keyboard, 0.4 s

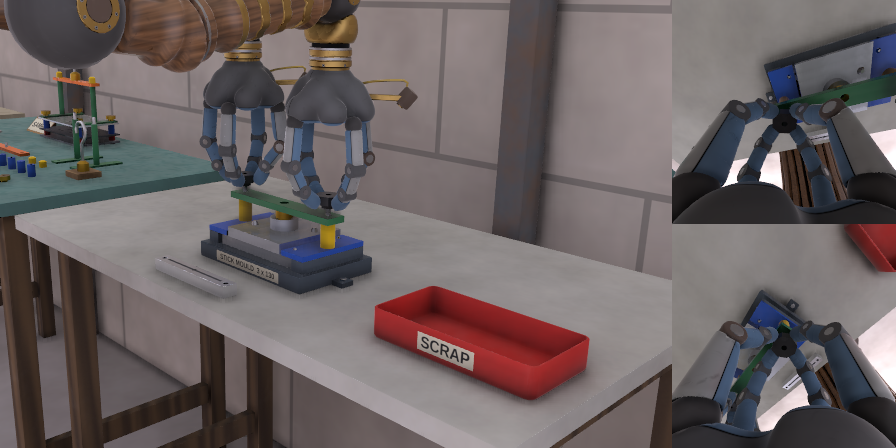R -6 262 1098, 0 100 0, -82 0 -58, 30, tips 0 -26 179, 26 0 179, 0 24 178, -24 0 178. L -143 262 1239, 0 100 0, 96 0 -29, 29, tips 0 25 179, 24 0 179, 0 -24 178, -25 0 179. Camera 392, 1 27 96, 100 -2 0

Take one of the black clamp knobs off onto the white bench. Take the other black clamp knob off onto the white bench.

R> d18 r22 s2 e9 x15 thumb 0 -3 1 index 3 -1 2 middle 0 4 2 ring -4 -1 3 L> a8 r22 w18 e4 x15 thumb 0 -3 -2 index -4 0 -3 middle 0 3 -3 ring 3 0 -3
